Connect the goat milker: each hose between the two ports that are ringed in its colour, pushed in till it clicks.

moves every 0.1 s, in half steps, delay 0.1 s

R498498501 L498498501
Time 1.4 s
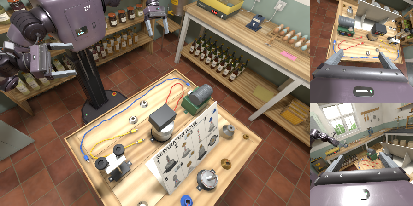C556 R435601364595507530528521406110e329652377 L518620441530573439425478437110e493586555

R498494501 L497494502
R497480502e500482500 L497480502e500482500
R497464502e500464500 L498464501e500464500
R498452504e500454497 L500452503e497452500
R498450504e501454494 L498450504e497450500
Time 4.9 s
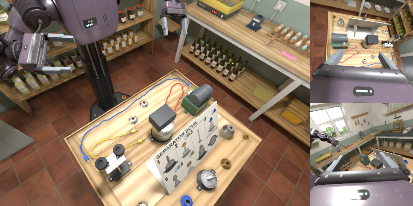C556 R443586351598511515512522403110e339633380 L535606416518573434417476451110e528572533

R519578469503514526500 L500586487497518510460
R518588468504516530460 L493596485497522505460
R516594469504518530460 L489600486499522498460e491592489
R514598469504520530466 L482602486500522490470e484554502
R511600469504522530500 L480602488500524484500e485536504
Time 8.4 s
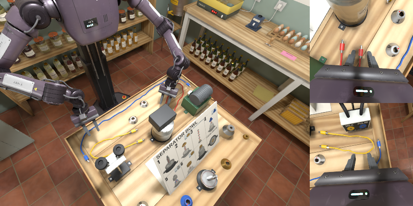C556 R439687326523590462419496442036e346624362 L532706384483591461408500539036e528635484

L494546512
L496544508
L498536507502502499500
L500524503
L501514502
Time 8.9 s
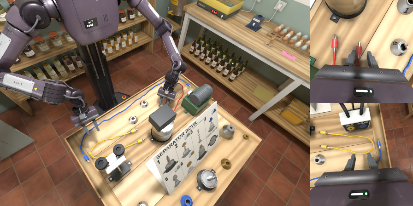C556 R438687326523590462419496442036e346624362 L531716386483591461408500540036e526637484

L500516503500498500464
hold
hold
hold
hold
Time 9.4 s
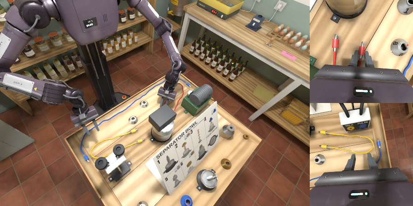C556 R438687326523589462419496442036e346624362 L531716386483590461408500539017e526637484

hold
hold
L498516501502500499500
Le492510496
hold
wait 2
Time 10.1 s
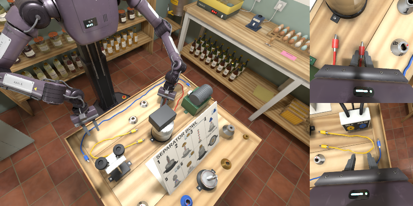C556 R438687326523589462419496442036e346625361 L531716386483590461408500539016e525637484

L498494501503498500500
L496472501503494500500
L493440498502486503500
L486422501505480506500
R497496505 L479428499508474507500
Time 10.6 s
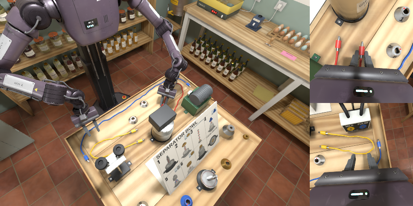C556 R439687326523590462419496442036e346624361 L530705385485591462405497530016e527636485

L473442496509470505500
L471456490507468505500
L473464488504466505500
L473468488504466505500
L472470487502466503500e502494480
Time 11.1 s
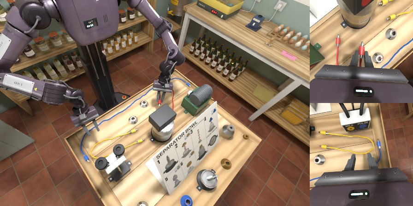C556 R439687326523590462419496442036e346624361 L522693382492593464400491499016e526637481

L472470487500466503500e509488483
L472472487497466502500e508490484
L473474486497466502500e501496482
L475474484496466501500e499496480
L476474486494466502500e503494478
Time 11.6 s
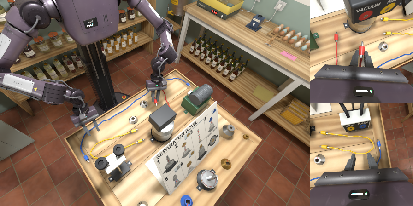C556 R439687326523590462419496442036e346624361 L515685377503592460406489467016e527635477

L477476487493466501500e500496474
L479478486494466499500e498494468
L486478483494466499500e500488462
L497484480497470500500e503482459
L505490478499478498500e506478459
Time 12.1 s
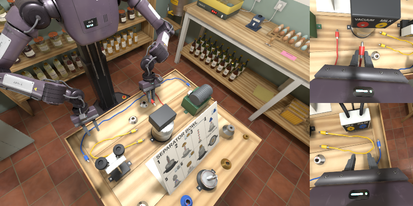C556 R438687326523590462419496442036e346624361 L511680372516590459421487440016e528632469

L509494480500484500500e505478465
L512498486501488502500e504484473
L508498494e502490486
hold
L500498503
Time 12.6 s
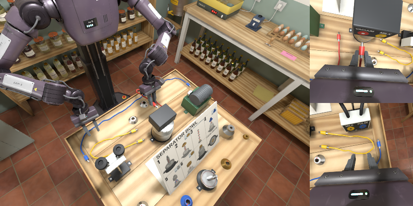C556 R439687326523590462419496442036e346624362 L513679368520590461427487433016e529628463

hold
hold
hold
L508494497502500503500e507484487
L515488490507502505500e514468476
L516488488507502505500e513468474
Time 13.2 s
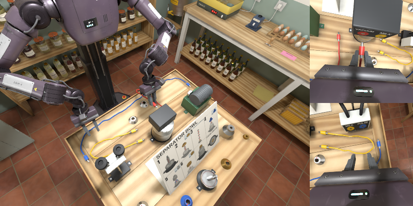C556 R438687326523590462419496442036e346624362 L514679367518591462427487433016e530625461

L513492490e508476481
L511494491501500502500e506482488
L511496491e505484491
L511498494e502490493
L509498495499500498500e501494494
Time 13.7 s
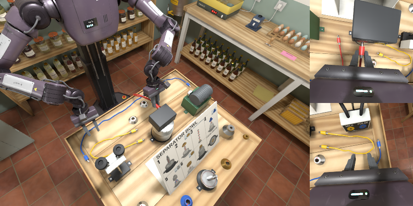C556 R439687326523590462419496442036e346624361 L517677363516592464426487434016e532620458

hold
L506498498
hold
hold
L511498491
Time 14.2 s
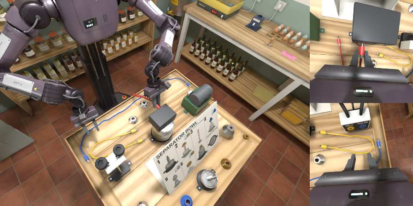C556 R438687326523590462419496442036e346624362 L518677363516592464426487434016e532620457

L518496484
L524496479495500497500
L527494473492500493500
L529494472491498492500
L527494473489496493500
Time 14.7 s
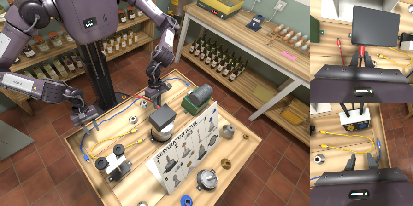C556 R438687327523589462419496442036e347625362 L520678361516592464425488435016e532619456

L526492475487496493500
L526492475488496492500
hold
hold
L516494485496498498500
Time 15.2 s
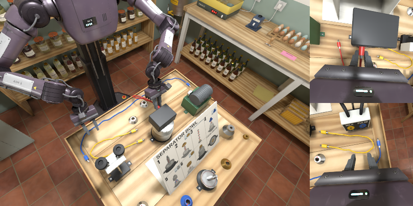C556 R438686327524589462419496442036e347625362 L520678361518591462425488435016e532619457

L509496495500498503500
L501496502501498504500
L498496507501498502500
L498496507
hold
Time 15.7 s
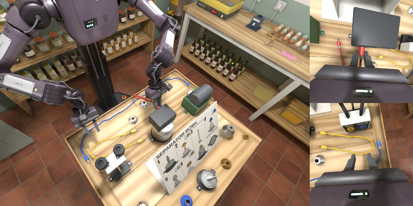C556 R439687325523590462419496442036e346624361 L520678361516592464426487434016e532619457

L498496507
hold
L498498507500500500520
hold
hold
hold
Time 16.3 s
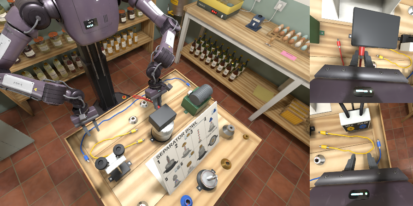C556 R439687326523590462419496442036e346624361 L520678361516592464426487434016e532619457

hold
hold
L501496504
L500480510500498500500e506488498
L501464520e518470504
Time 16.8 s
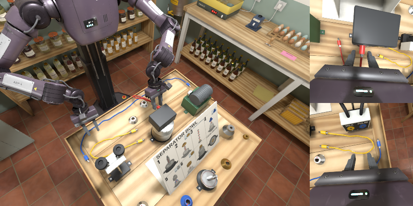C556 R438687326523590462419496442036e346624362 L519677362516592464426487434036e533618457

L514462537499496498500e530458522
Re505510503 L531474552498494497500e538454541
L549508556496492498500e532470556
L563542550498490497500e519496559
L566564535501488494500
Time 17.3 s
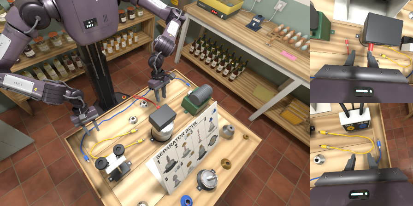C556 R438687326523590462419496442036e346625362 L527673373521591463430487430036e541610470

L562574520504488492500
L554576503508488491500e485530491
L545578492510486490500
L530570489507488492500
L518558491505492493500
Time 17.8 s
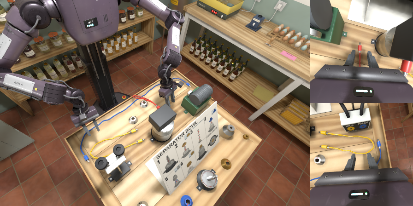C556 R439687326523590462419496442036e346625362 L543694375531591472438497421036e537617467

L511542494502494496500
L503526495502496499500
L500512500
L498502501
hold
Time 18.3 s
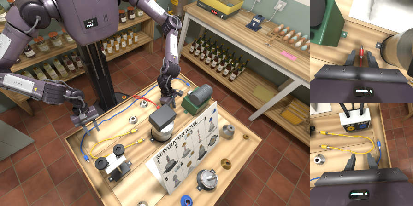C556 R439687326523590462419496442036e346625362 L545703373534591476441500419036e535619463

hold
L498516501
L497536500
L497544502498502501500
L498542501
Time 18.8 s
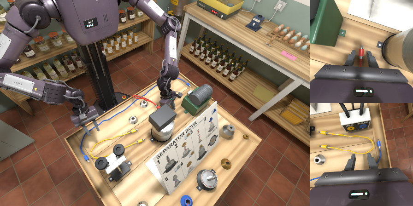C556 R439687326523590462419496442036e346625362 L544710373534591475441500419036e533621463

L500534503499500498500
L498522504
L500510503
hold
hold
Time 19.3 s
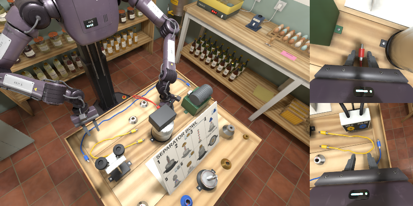C556 R439687326523590462419496442036e346625362 L544716373534590475441500419036e532623462

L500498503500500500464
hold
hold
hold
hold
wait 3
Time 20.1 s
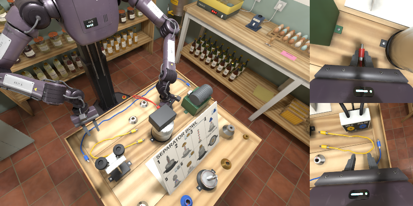C556 R439687326523590462419496442036e346625362 L544716373534590475441500419016e532623462

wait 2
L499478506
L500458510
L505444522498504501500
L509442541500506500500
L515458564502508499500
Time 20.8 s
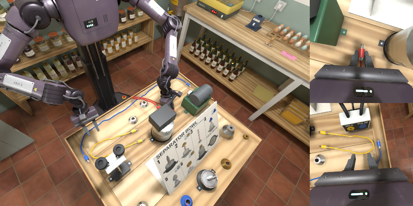C556 R439687326523590462419496442036e346625362 L545705378534590474439500421018e536619469

L520478583502512499500
L522494592502514499500
L525502593500512497500
L527508589500512497500
L529512584502512496500
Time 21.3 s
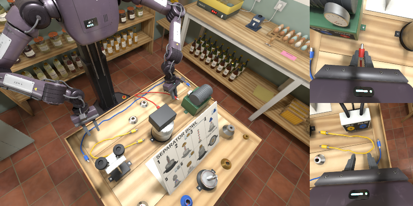C556 R439687326523590462419496442036e346625362 L552703402533590471430502429016e541612493

L534514562502510496500
L535518538500510497500
L530516512
L520510497
L509504493502502499500
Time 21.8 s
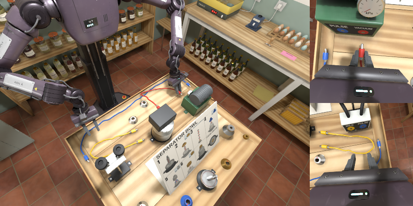C556 R439687326523590462419496442036e346625362 L560707410532589469426504433016e541610501

hold
hold
hold
hold
hold
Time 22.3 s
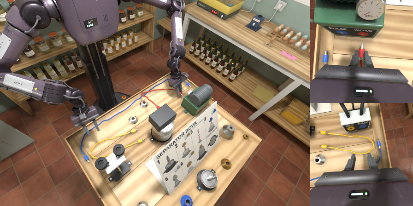C556 R439687326523590462419496442036e346625362 L560707410533590470425505434016e541610500

hold
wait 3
L507498492502500503500
L515496480505500506500
L517496476507500505500
L514498482
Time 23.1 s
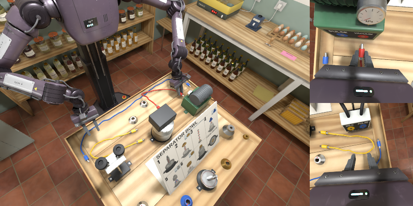C556 R439687326523590462419496442036e346625362 L563707407530591472425504434016e541611495

L512498486
L510498490500500500500
L508498494
L507496492499500498500
L507496492
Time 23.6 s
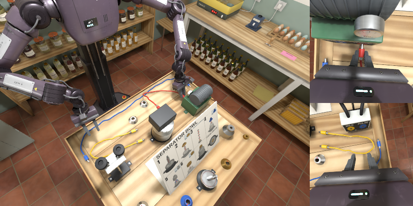C556 R439687326523589462419496442036e346625362 L565708404529592474425505434016e541611491

L505494493
hold
hold
L508494488496500498500
L515494480
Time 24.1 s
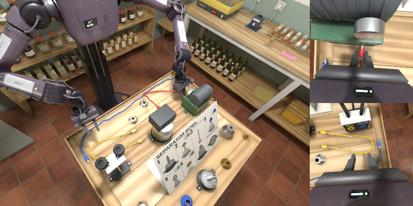C556 R439687326523590462419496442036e346625362 L566708403529592474425505434016e541612491

L522492473493500495500
L531492465492498493500
L531492465488498492500
L534492463486498488500
L534492463486498488500
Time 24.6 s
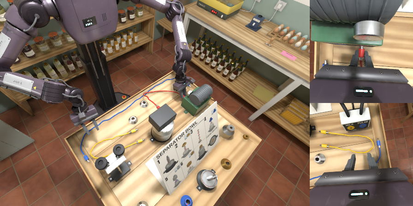C556 R438686327524589462419496441036e347625362 L566708403530592473425505434016e541612489

L534492463484498490500
hold
hold
L536492459489498493500
L538492455491498495500
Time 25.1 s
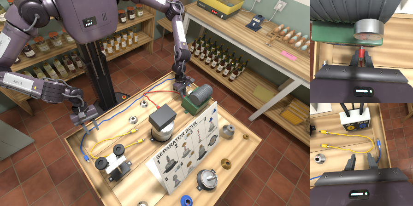C556 R438686327524589462419496442036e347625362 L566708403531591472424505435016e541612490

L538490455493498495500
L536490459493498495500
L528492468496498498500
L525492470494498499500
L523492471493498498500
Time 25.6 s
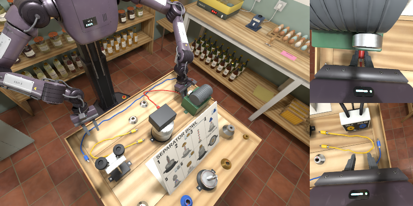C556 R438687327523589462419496442036e347625362 L568707401528593475425505434016e542612486

L523492471495498497500
hold
hold
hold
L515496483493500498500
L507498492497500500500
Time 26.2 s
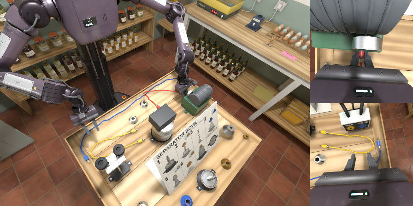C556 R438687327523589462419496442036e347625362 L568707401527593477425505434016e541612485

L502498499498500501500
L495500504
L494500505500500500500
hold
hold
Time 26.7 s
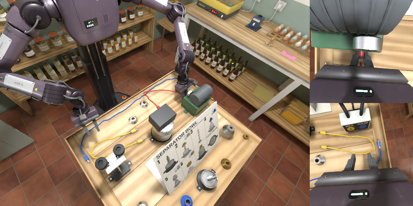C556 R439687326523590462419496442036e346625362 L568707401527593476425505434016e542612487

hold
L495500504501500502520
hold
hold
hold
hold
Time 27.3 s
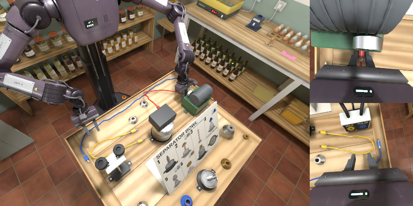C556 R439687326523590462419496442036e346625362 L568707401526594477425505434036e542612487

hold
R501500502 L497496502
R508500504501492502500 L492478506
R517502509500484503500 L486458514e508478517
R527504512500478503500 L479442525497498500500
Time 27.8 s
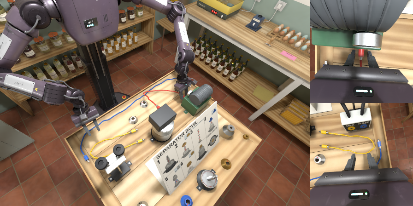C556 R440687326524590463421496438036e348626362 L566704402526594477425505434036e542610489

R536504513501474504500 L470434536496496498500
R540504515501470504500 L461436554496494495500
R544506516501466504500 L454448567496492495500
R544508516501466504500 L453466573495492497500
R544506516501466504500 L455480569493492495500
